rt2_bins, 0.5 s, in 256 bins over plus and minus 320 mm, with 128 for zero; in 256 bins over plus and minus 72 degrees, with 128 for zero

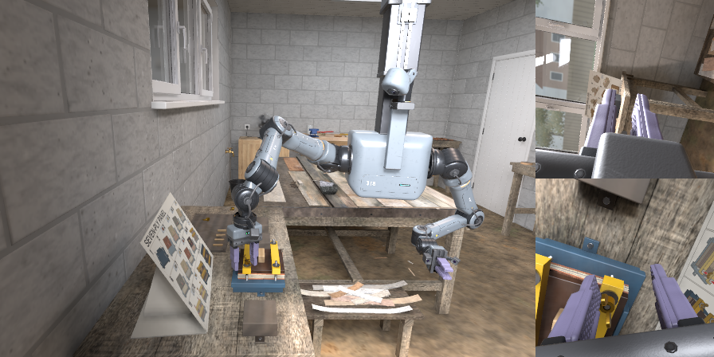R 560 -512 119, -1 0 -100, 63 -77 0, 53. L 327 172 20, 100 0 -1, -1 -1 -100, 20. Base. Camera 1419 -340 597, -96 -12 -24, -13 99 3

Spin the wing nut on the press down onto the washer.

0 115 111 128 128 128 128 114 128 128 128 128 128 128 201 128 128 128
